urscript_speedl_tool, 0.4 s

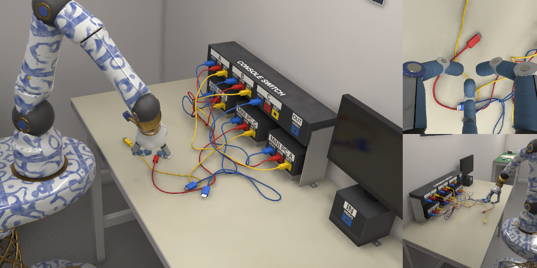R -79 831 1203, 8 86 50, 91 -26 32, 21, tips 0 -19 133, 16 9 133, -16 9 132. Base. Camera 909, 4 53 84, 100 -7 0

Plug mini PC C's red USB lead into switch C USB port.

speedl(in_tool([0.072, 0.026, 0.142, -0.16, -0.10, 0.33]), a=5)
rq_move(203)
set_thumb([0.000, 0.000, 0.000])
set_index([0.000, 0.000, 0.000])
set_middle([0.000, 0.000, 0.000])
set_base([0.000, 0.000, 0.000])
